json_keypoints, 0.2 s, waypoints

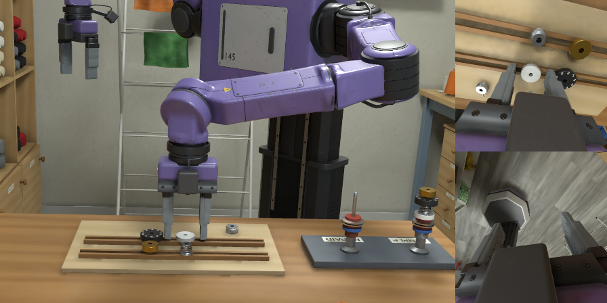R 362 -340 219, 0 0 -100, 0 -100 0, 94. L 545 234 33, 0 0 -100, 73 -68 0, 48. Base. Camera 1221 926 420, -72 -65 -25, -68 73 5
{"right": {"points": [362.0, -340.1, 338.6, 362.1, -283.1, 218.6, 362.0, -397.1, 218.6]}, "left": {"points": [544.8, 234.2, 152.7, 569.5, 211.2, 32.7, 519.6, 257.3, 32.8]}, "base": [0.0, 0.0, 0.000]}

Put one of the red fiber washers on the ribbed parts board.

{"right": {"points": [361.8, -340.3, 338.6, 361.9, -283.3, 218.6, 361.9, -397.3, 218.6]}, "left": {"points": [538.2, 242.0, 184.6, 563.1, 219.2, 64.5, 513.2, 265.2, 64.6]}, "base": [0.0, 0.0, 0.001]}
